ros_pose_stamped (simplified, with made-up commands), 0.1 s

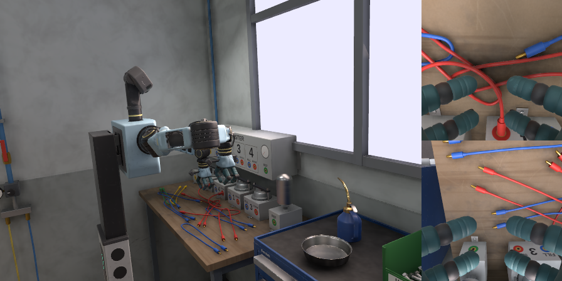R 360 -249 242, -1 -1 -100, 0 100 -1, 23, tips 19 -20 109, 19 20 109, -19 20 109, -19 -20 109. L 439 166 87, 0 -1 -100, -1 100 -1, 23, tips 19 20 109, 19 -20 109, -19 -20 109, -19 20 109. Base. Camera -257 -1441 674, 42 89 -17, 90 -43 -7
right_pose: {position: {x: 0.3604, y: -0.2491, z: 0.2421}, orientation: {x: 0.001, y: -1.000, z: 0.003, w: 0.005}}
right_gripper: {position: 0.0234}
right_thumb: {thumb_x: 0.0186, thumb_y: -0.0199, thumb_z: 0.1095}
right_index: {index_x: 0.0186, index_y: 0.0196, index_z: 0.1092}
right_middle: {middle_x: -0.0186, middle_y: 0.0196, middle_z: 0.1092}
right_ring: {ring_x: -0.0186, ring_y: -0.0196, ring_z: 0.1092}
left_pose: {position: {x: 0.4390, y: 0.1657, z: 0.0871}, orientation: {x: 0.003, y: -1.000, z: 0.006, w: 0.001}}
left_gripper: {position: 0.0235}
left_thumb: {thumb_x: 0.0186, thumb_y: 0.0198, thumb_z: 0.1092}
left_index: {index_x: 0.0186, index_y: -0.0198, index_z: 0.1091}
left_middle: {middle_x: -0.0186, middle_y: -0.0196, middle_z: 0.1093}
left_ring: {ring_x: -0.0186, ring_y: 0.0198, ring_z: 0.1090}
base: {forward: 0.0000, left: 0.0000, turn_left: 0.000}

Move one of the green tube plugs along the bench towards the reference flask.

right_pose: {position: {x: 0.3574, y: -0.2570, z: 0.2412}, orientation: {x: 0.000, y: -1.000, z: -0.001, w: 0.004}}
right_gripper: {position: 0.0235}
right_thumb: {thumb_x: 0.0186, thumb_y: -0.0201, thumb_z: 0.1095}
right_index: {index_x: 0.0186, index_y: 0.0199, index_z: 0.1094}
right_middle: {middle_x: -0.0186, middle_y: 0.0199, middle_z: 0.1094}
right_ring: {ring_x: -0.0186, ring_y: -0.0199, ring_z: 0.1094}
left_pose: {position: {x: 0.4365, y: 0.1586, z: 0.0897}, orientation: {x: 0.003, y: -1.000, z: 0.002, w: -0.001}}
left_gripper: {position: 0.0234}
left_thumb: {thumb_x: 0.0186, thumb_y: 0.0204, thumb_z: 0.1092}
left_index: {index_x: 0.0186, index_y: -0.0204, index_z: 0.1091}
left_middle: {middle_x: -0.0186, middle_y: -0.0203, middle_z: 0.1095}
left_ring: {ring_x: -0.0186, ring_y: 0.0196, ring_z: 0.1089}
base: {forward: -0.0148, left: -0.0384, turn_left: 0.003}
